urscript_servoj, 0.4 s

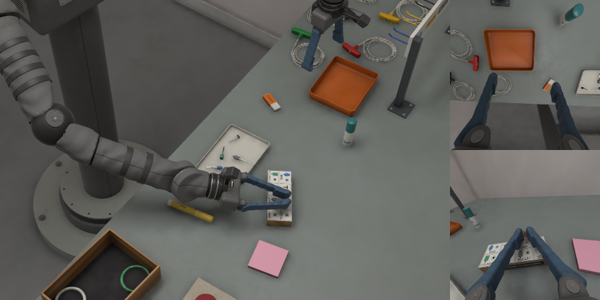R joints 61 16 -87 52 39 10 -153, 791 27 57, 71 67 -23, 68 -73 -2, 7. L joints 71 52 -61 84 122 -127 77, 582 389 161, 0 0 -100, 8 -100 0, 124. Camera 1396 -809 1581, -42 44 -79, 70 72 2
servoj([1.0687, 0.2709, -1.5241, 0.8995, 0.6793, 0.1755, -2.6775]) # right
rq_move(241) # right
servoj([1.2379, 0.9104, -1.0718, 1.4670, 2.1306, -2.2204, 1.3492]) # left
rq_move(0) # left

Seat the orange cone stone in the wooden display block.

servoj([1.0632, 0.2623, -1.5285, 0.8800, 0.6711, 0.1906, -2.6775]) # right
rq_move(245) # right
